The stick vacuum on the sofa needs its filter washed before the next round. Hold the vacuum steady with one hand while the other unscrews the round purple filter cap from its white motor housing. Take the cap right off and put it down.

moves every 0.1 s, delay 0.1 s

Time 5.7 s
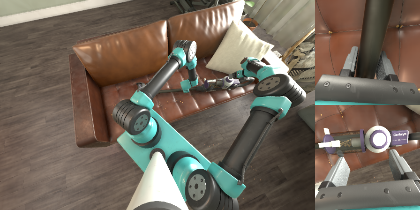C568 R663685386499591542598493517083 L576749392530591528509526404035

hold
hold
R500502499 L497500499
R501505496499500500500 L493500499
R502511490498501501500 L485500498
R503518484498501502500 L477500498
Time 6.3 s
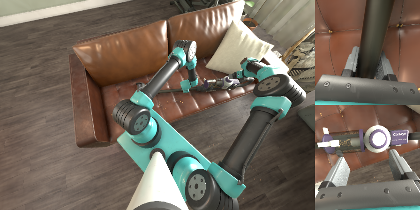C568 R663688384499591541599494516083 L573749392531591526509525404035

R503522481497501502500 L477499498
R503524479497502502500 L481499498
R503521482498502502500 L489498499
R502514487498501501500 L496498499503501500500
R500507494 L500497499505501501500
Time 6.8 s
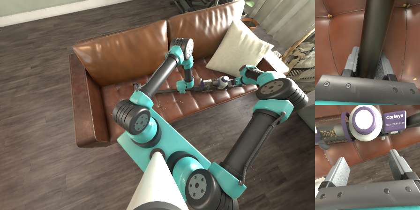C568 R664698375497593538599498514083 L566749391530591528510526404035

R500503497 L501495499509501501500
L501495498512501502500
L501495497513501502500
L500495497514501502500
L500495497514501502500
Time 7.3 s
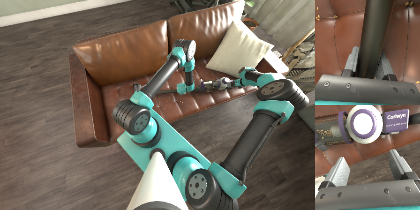C568 R665699374497593537599498514083 L566748390529586543509542410035

L500495497513501502500
L500495497512501503500
L500496497510500502500
L500497497507500502500
L500498499504501502500
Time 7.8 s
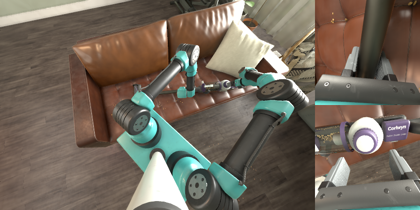C568 R664699374497593537599498514083 L566747389528575560509560421035

hold
hold
R500504502
R498509505500500500495
R497517509499500500500
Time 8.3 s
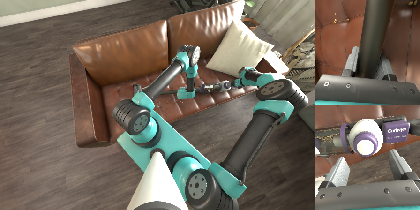C568 R664701375497593537599498514079 L566746388527575561509561421035

R496523512
R497525512499500499500
R498522510
R499516507
R500510504
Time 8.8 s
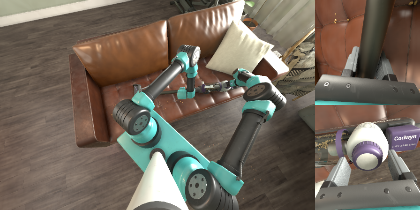C568 R663713381497594535599498514078 L566746388527575561509561421035

hold
R500502500
R500500500500500500460
R500500500500500500460
R500500500500500500460
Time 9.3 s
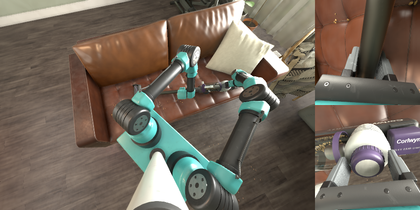C568 R663714381497594535599497514073 L566746388527575561509561421035

R500500500500500500460
R500500500500500500490
R500500500500500500490
R500500500500499499490
R501500500500490496490
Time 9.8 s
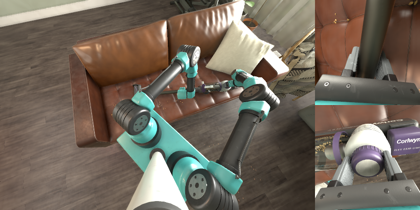C568 R663714381497594535599497514061 L567746389528575561509561421035

R501500500500478492500
R501500500501464486500
R501500500501454482500
R500500500502451481500
R500500500502451481500
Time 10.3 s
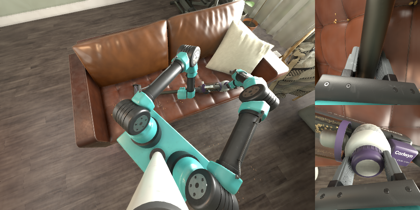C568 R663714381497594535574479564060 L567746389527575561509561421035

R500501500502451481500
R500501501502452481500
R500501501502451481500 L500498499
R500501501503451481500
R500500500503460485500
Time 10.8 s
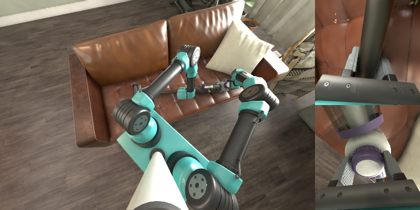C568 R663714381497594534475466591060 L566746389527574561509561421035

R500498499502472489500
R500495498501484494500
R500490497500491497500
R500491497500495498500
hold
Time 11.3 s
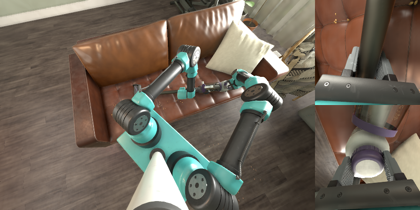C568 R663711380497594535445469578060 L567746389527575561509561421035

R500500499
hold
hold
R500497500 L500499500499501501500
R500494498 L500499500498501501500
R501488496 L500500501495501500500
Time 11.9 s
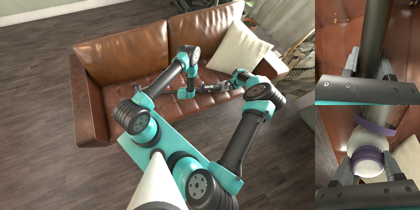C568 R663709379498594535444470577060 L566747389527576559509560420035

R501483494 L500501502491501499500
R500484494 L500501504488501499500
R500487495 L500501504486501499500
R500493497 L500502504486501498500
R500497499 L500501504488501498500
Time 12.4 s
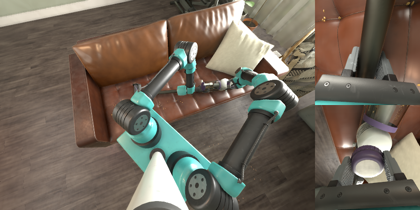C568 R663702377498594535444469577060 L566749390529588538509537408035

L500500504492501498500
L500499503495500499500
R497500499 L503499502
R491501498 L507498502501500499500
R481502495499500500500 L515498502
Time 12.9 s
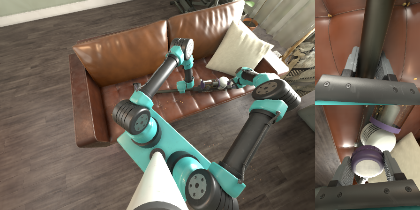C568 R662702376497594535445469577060 L567749391529591528509527404035

R471504492498500500500 L523498503
R462505489496500500500 L524499502
R455507487494501500500 L518499502502500499527
R451506487493501500500 L511500500500501499500
R450507485493500500500 L505500500
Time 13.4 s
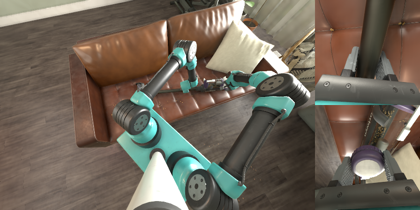C568 R640705370498596527445476580060 L577749392529591530509528405050

R451509485493500500500
R452514486493501500500
R454519487493501500500 L499498499
R457524487493501500500 L497493498
R463532489493501499500 L493484496
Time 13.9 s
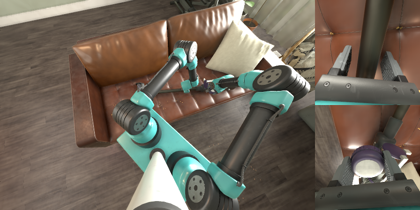C568 R615714363499599514446488583060 L577747392530591529509528404062

R471540491494500499500 L489476495
R480545493494500500500 L483468498
R487548495493501500500 L477464502
R491550497494501500500 L473462507
R493549498496500499500 L471463510
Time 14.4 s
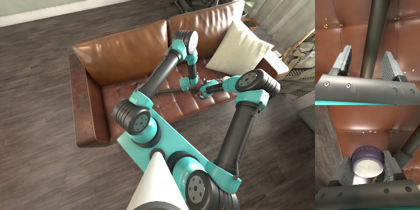C568 R604736360499600502447498584060 L568732391530591529509528404062

R496542498498500499500 L471468511
R497534499 L474473512
R499524500 L481480510
R500515501 L488487506
R500508501 L494494503
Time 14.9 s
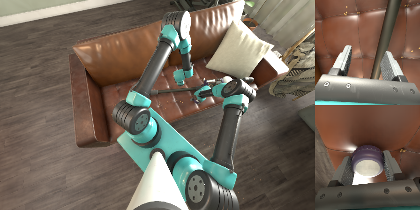C568 R602755359500600500447500585060 L555717397530591529509528404062

R500504500500500500520
hold
L500500500
hold
hold
